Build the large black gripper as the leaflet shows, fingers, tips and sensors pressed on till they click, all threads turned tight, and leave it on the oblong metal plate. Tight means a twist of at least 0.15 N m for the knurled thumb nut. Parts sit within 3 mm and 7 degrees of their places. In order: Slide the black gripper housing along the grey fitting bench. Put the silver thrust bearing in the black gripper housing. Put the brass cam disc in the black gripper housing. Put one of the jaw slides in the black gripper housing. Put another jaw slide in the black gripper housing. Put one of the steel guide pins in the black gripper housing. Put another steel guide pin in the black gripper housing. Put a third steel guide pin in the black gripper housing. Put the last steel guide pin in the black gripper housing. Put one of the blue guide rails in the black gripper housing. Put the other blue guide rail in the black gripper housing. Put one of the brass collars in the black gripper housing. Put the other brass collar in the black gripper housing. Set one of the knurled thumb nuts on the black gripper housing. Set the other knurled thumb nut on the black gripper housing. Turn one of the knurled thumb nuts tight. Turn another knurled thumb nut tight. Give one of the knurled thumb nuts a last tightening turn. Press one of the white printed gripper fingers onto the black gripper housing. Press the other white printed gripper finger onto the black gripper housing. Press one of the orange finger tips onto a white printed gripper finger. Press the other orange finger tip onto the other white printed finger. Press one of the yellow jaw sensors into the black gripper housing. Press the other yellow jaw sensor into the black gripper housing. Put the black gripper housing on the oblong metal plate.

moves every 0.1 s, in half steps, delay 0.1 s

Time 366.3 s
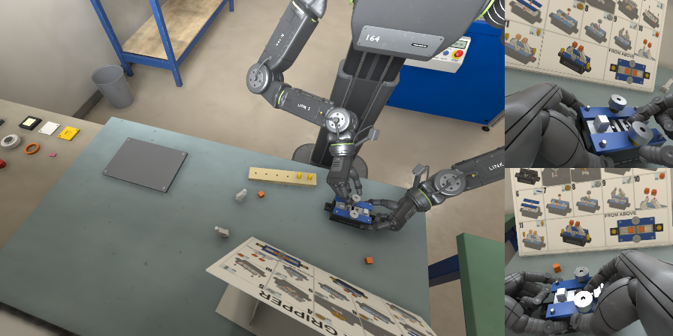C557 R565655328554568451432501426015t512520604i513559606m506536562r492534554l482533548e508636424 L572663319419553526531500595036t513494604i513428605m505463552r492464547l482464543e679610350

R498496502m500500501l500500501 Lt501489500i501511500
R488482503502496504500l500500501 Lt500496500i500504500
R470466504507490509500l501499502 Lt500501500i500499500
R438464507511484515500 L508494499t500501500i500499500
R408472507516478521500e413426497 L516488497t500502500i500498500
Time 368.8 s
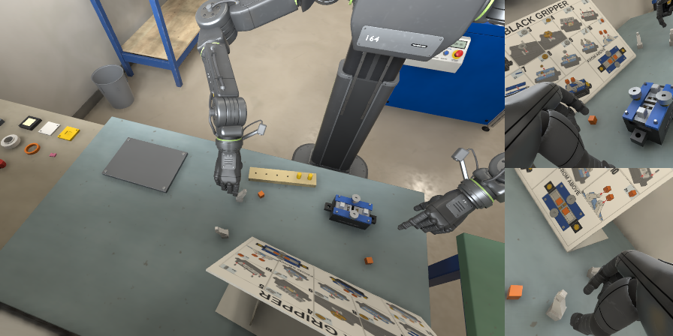C557 R486651335501600500494500400015t512520604i513559606m506537562r492534556l482532550e474595431 L591644309471595510577518561046t512501604i513421606m505463562r492466555l482467550e675559339

L518496495469524488500
L516498497469522488500
hold
L506498500488508497500
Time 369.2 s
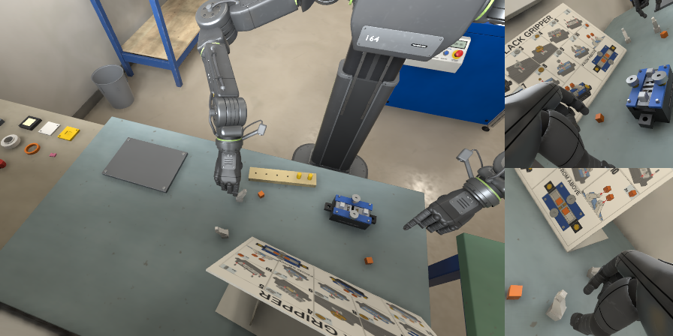C557 R486651335501600500494500400015t512520604i513559606m506537562r492534556l482532550e474595431 L594644308478597496586521547046t512501604i513421606m505463562r492466555l482467550e676557340

hold
hold
L500498502500500500500
hold
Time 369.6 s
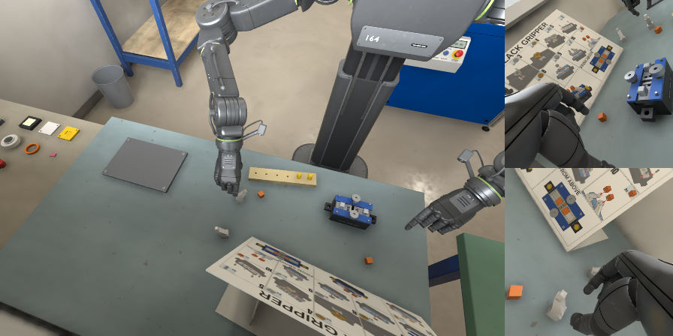C557 R486651335501600500494500400015t512520604i513559606m506537562r492534556l482532550e474595431 L594644307479597493587522544046t512501604i513421606m505463562r492466555l482467550e676557340

hold
L502500502
hold
R502498502
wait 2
R510502501
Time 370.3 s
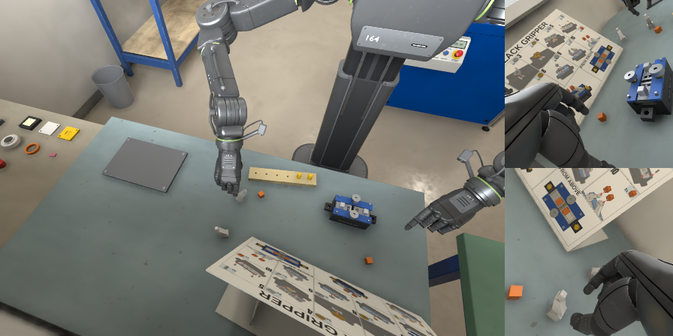C557 R486651335501600500494500400015t512520604i513559606m506537562r492534556l482532550e474595431 L594644307479597493587522544046t512501604i513421606m505463562r492466555l482467550e676557340

R516508501
R516518501
R510526501
R504530500500498502500
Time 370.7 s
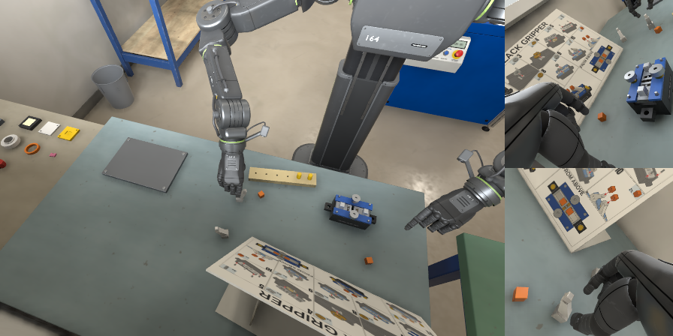C557 R488654335500600500494500400015t512520604i513559606m506537562r492534556l482532550e475597431 L594644307479597493587522544046t512501604i513421606m505463562r492466555l482467550e676557340

R502532502
R502534502
R502534502
R502526502
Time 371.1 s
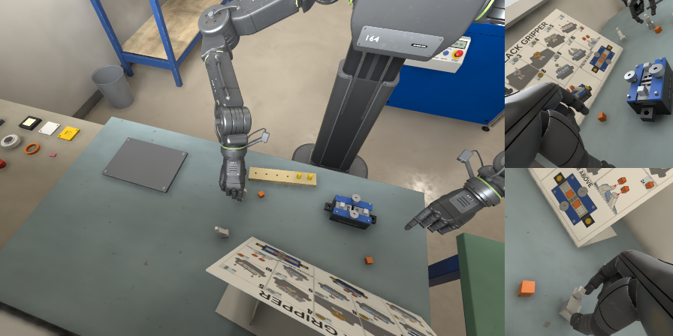C557 R488660335500600500495500400015t512520604i513559606m506537562r492534556l482532550e476599430 L594644307479597493587522544046t512501604i513421606m505463562r492466555l482467550e676557340

R502516502
R502508502
hold
hold
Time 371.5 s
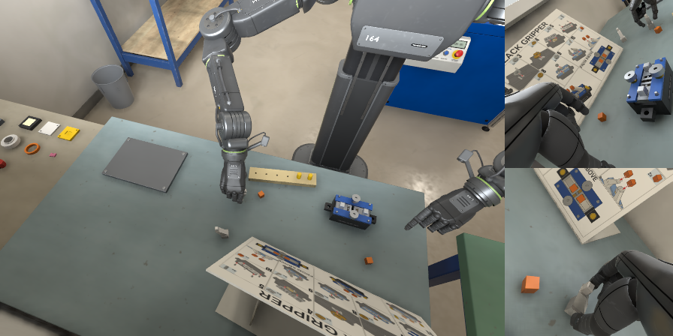C557 R488662335500600500495500400015t512520604i513559606m506537562r492534556l482532550e476600430 L594644307479597493587522544046t512501604i513421606m505463562r492466555l482467550e676557340

hold
Rt501502500i500496499
Rt501505500i500494499
Ri500494500
Rt500504500
Rt500503500i500496500
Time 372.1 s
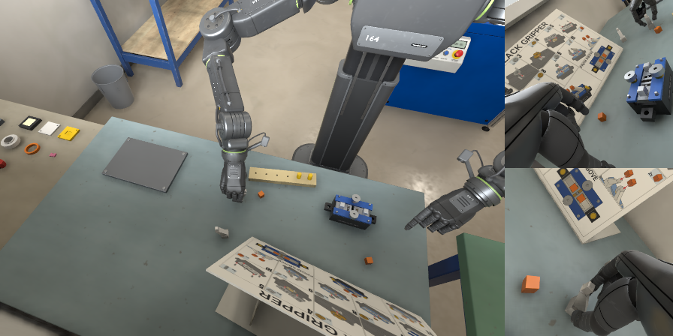C557 R488662335500600500495500400008t513524604i513553605m506537562r492534556l482532550e476600430 L594644307479597493587522544046t512501604i513421606m505463562r492466555l482467550e676557340

Rt500503500i501495500
Rt500504500i501495500
Rt500504500i501495500
Rt500501500i500498500
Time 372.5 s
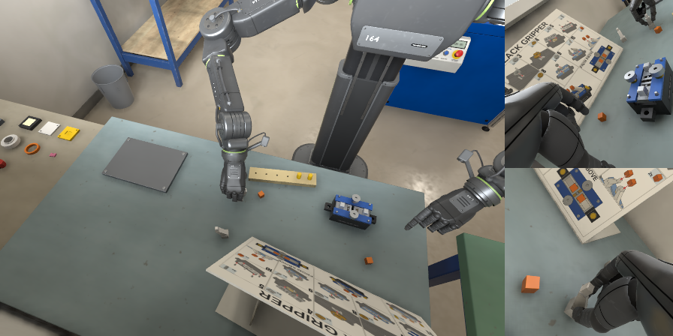C557 R488662335500600500495500400003t513527605i514549606m506537562r492534556l482532550e476600430 L594644307479597493587522544046t512501604i513421606m505463562r492466555l482467550e676557340

Rt500505499i500494498m500500499r500500499
Rt500509497i501490496m500500497r500500497l500500498
Rt501512496i502488495l501500498
Rm500500497
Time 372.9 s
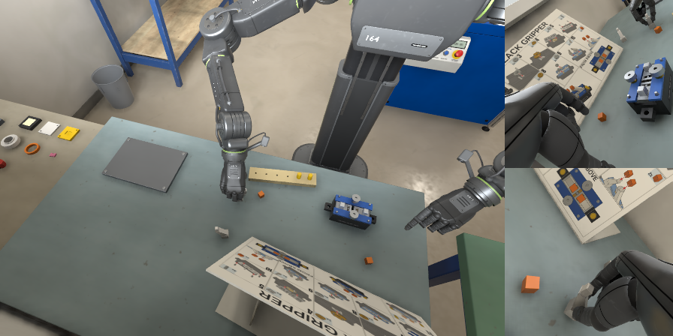C557 R488662335500600500494500400002t513527605i513547605m506537560r492534554l482532549e476600430 L594644307479597493587522544046t512501604i513421606m505463562r492466555l482467550e676557340

Rt501513496i502488496m500500497r500500498l501500498
Rr500500498
Rm500500497r500500498l500500498
hold
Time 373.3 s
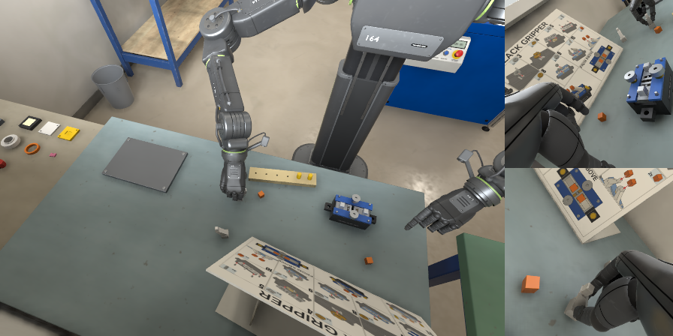C557 R488662335500600500495500400002t512528604i513547606m506537556r492534551l483533546e476600430 L594644307479597493587522544046t512501604i513421606m505463562r492466555l482467550e676557340

Rt502513496m500500498r500500498l500500498
Rm500500498r500500498
R502492502500502500500
R502484502m500500498r500501498l500501499
R510472501498506500500
R522466498498508500500
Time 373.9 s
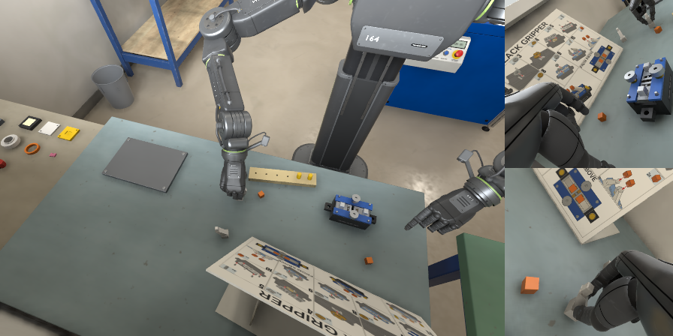C557 R488661335500600500494500400002t513528604i513547606m506537554r492534549l482533544e476599430 L594644307479597493587522544046t512501604i513421606m505463562r492466555l482467550e676557340

R542464495498510500500
R561464491498510500500m500501499r499501499l500501499
R587466487498510500500
R609468483498510500500
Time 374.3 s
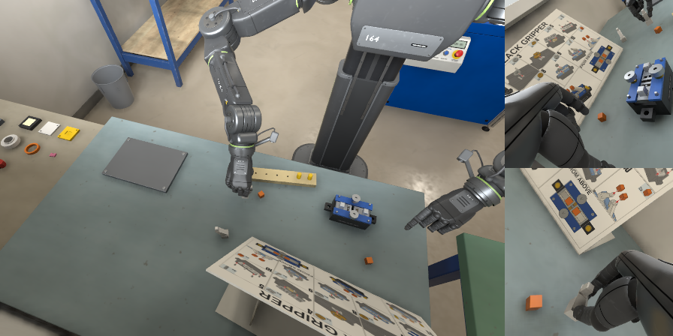C557 R496655333500600499488499401002t513528604i513548606m506538553r492535548l482534543e477600428 L594644307479597493587522544046t512501604i513421606m505463562r492466555l482467550e676557340

R627472480498510500500e527528440
R635476479498510500500
R639480479498510500500
R639484479498510500500
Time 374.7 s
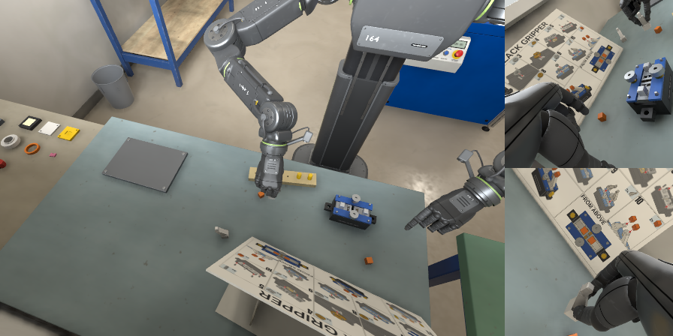C557 R517651330500600498482498402002t513528604i513548606m506538552r491535547l482534543e482606417 L594644307479597493587522544046t512501604i513421606m505463562r492466555l482467550e676557340

R639488479498510500500e559520407
R639490479498510500500e558494397
R629490480498510500500e554470393
R613492483498510500500e548446396
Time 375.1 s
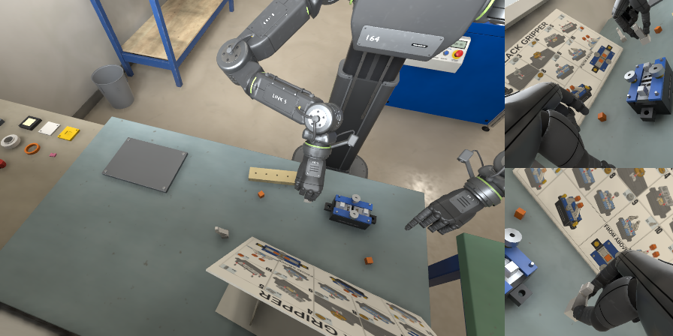C557 R540649326499600497476497403002t513528604i513548606m506538552r491535547l482534543e492607401 L594644307479597493587522544046t512501604i513421606m505463562r492466555l482467550e676557340

R589494489498510500500e543430406
R566496493498510500500e536428423
R542498497500510500500e528442446
R520498498e518466469
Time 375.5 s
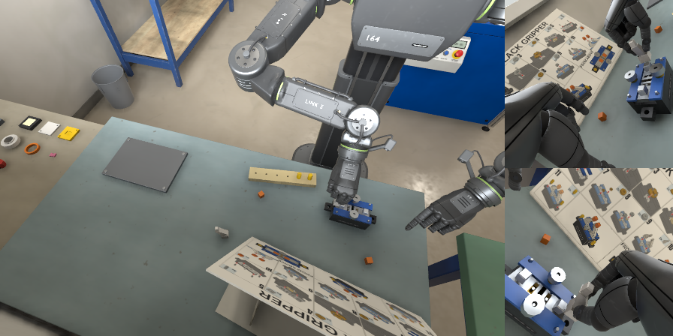C557 R555649324499600496470496405002t513528604i513548606m506538552r491535547l482534543e498596387 L594644307479597493587522544046t512501604i513421606m505463562r492466555l482467550e676557340

hold
hold
hold
hold
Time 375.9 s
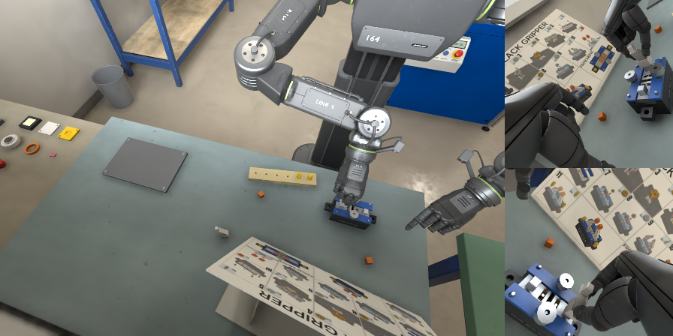C557 R557648324499600497468497405002t513528604i513548606m506538552r491535547l482534543e499594386 L594644307479597493587522544046t512501604i513421606m505463562r492466555l482467550e676557340

hold
R500498502
R500496502500502498500e500488496
Re501480492
R498496500500504498500
R498502502e503482492
